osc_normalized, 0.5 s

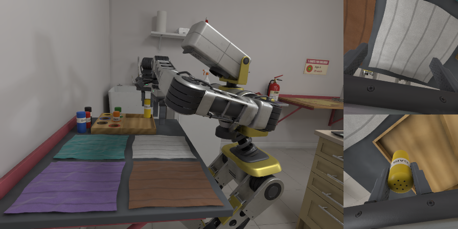R 343 -290 146, -1 0 -100, 88 -48 0, 35. L 342 -17 149, 0 0 -100, 0 -100 0, 110. Base. Camera 510 744 363, -27 -93 -25, -96 27 6

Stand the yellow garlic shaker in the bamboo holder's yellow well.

[0.003, 0.000, 0.001, 0.000, 0.000, 0.000, 0.47, 0.000, 0.000, 0.000, 0.000, 0.000, 0.000, -1.00, 0.185, 0.000, -0.001]
